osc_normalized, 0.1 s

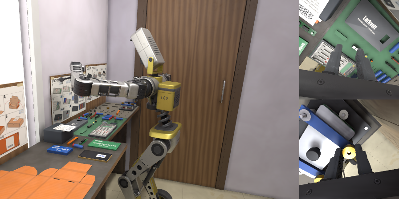R 403 -461 65, 0 0 -100, -40 -92 0, 23. L 440 280 202, 0 0 -100, 65 -76 0, 27. Base. Camera -417 1194 515, 36 -90 -23, -92 -39 7

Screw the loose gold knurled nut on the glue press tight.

[0.002, 0.002, 0.000, -0.001, -0.001, -0.323, 0.71, 0.000, 0.000, 0.000, 0.000, 0.000, 0.000, 0.51, 0.000, 0.000, 0.000]
